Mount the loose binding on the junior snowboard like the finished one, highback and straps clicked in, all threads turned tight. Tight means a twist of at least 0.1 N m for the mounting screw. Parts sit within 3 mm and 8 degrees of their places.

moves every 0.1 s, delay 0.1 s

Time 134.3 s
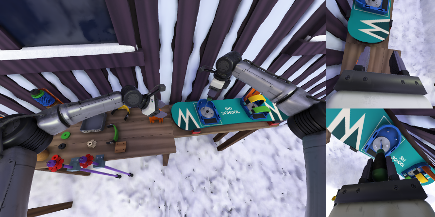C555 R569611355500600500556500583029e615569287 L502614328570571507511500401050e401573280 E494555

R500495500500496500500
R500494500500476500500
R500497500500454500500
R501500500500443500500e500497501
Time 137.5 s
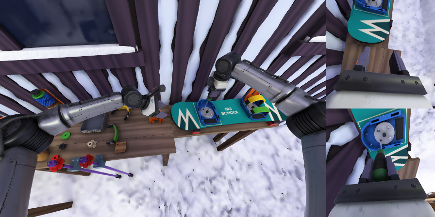C555 R569611356500600500492500400029e614570288 L502614328570571507511500401050e401574280 E494555

R500502500500561500500
R500502499501561500500
R500502499501561500500
R500502499501561500500e502499499
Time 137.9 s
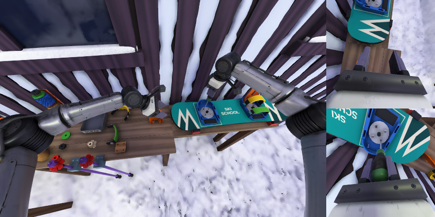C555 R569612355501600500420500441029e614570288 L502615328570571507511500401050e401574280 E494555

R500502500500561501500
R500502500500561501500
R500502499501561500500
R499502499501561500500e501499500
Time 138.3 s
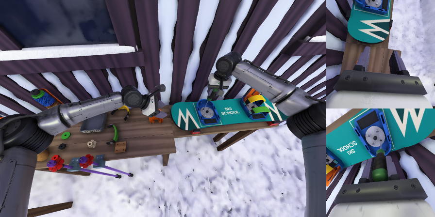C555 R569611355500600499402500522029e614570288 L502614328570571507511500401050e401574280 E494555

R499502499501561500500
R499502500501560500500
R499502500501561500500
R499502500501561500500e501501499
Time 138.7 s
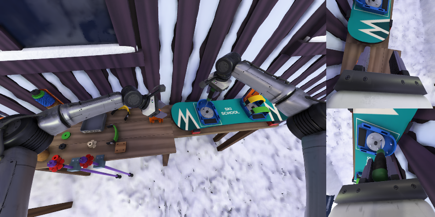C555 R569612355500600500444501583029e615570287 L502614328570571508511500401050e401574280 E494555

R499502500501561500500
R499502500501560500500
R499502501501557500500
R500502501501537501500e500499501
